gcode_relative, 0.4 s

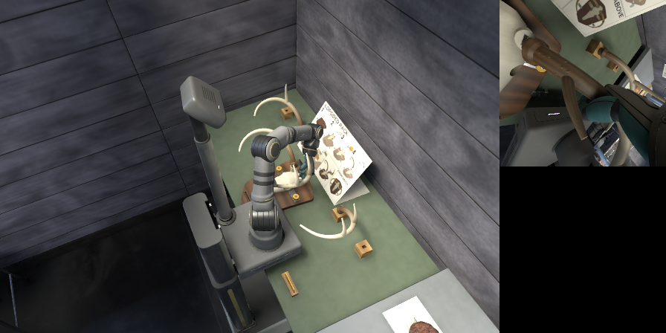R 285 157 220, -88 -8 -48, 38 -73 -57, 0, tips 29 62 82, 16 34 56, 3 34 55. Base. Camera -146 -616 1460, 17 59 -79, 91 -39 -9

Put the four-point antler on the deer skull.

G91 G1 X0.1 Y0.4 Z-9.5
